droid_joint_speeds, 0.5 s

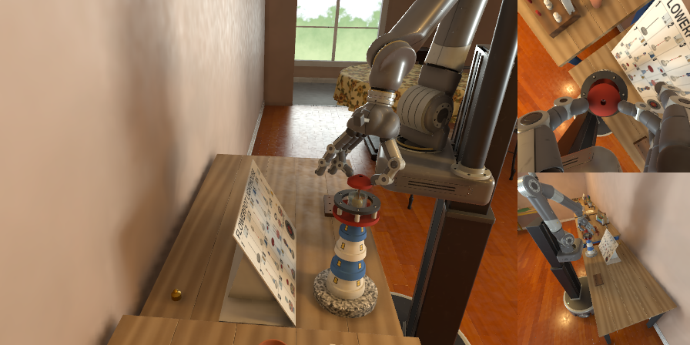R joints -44 -18 18 145 2 43 65, 193 308 355, 8 26 -96, 92 -40 -3, 46, tips 0 -36 159, 30 95 176, 0 33 161, -30 95 176. Torso joints 785. Base. Camera 158 1155 759, 29 -85 -43, -94 -33 1

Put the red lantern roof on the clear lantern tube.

[0.01, 0.03, 0.01, 0.02, 0.02, -0.05, 0.01, 0.79, 0.000, 0.000, 0.000, 0.000, 0.000, 0.000, 0.000, 0.000, 0.000, 0.000, 0.000, 0.000, 0.000, 0.000, 0.000, 0.000]
